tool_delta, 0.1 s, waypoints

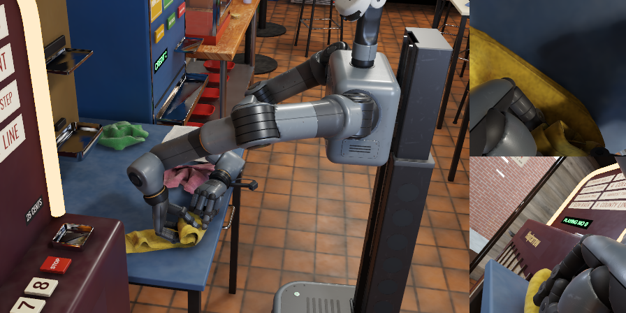R -56 902 1251, -28 75 -60, -31 -66 -68, 0, tips 24 43 81, 23 47 124, 6 44 75, -13 40 67. L -90 918 1242, 86 52 -1, 52 -86 1, 4, tips 14 -24 122, 23 -43 122, 6 -45 123, -13 -47 121. Base. Camera 1705, 2 48 88, 100 -3 0

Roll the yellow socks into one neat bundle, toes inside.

R500500500500500499500t500500499i500499500m500499499r500500500 L500502500499500500496t506471491i499514492m500506496r500500500 B500500500
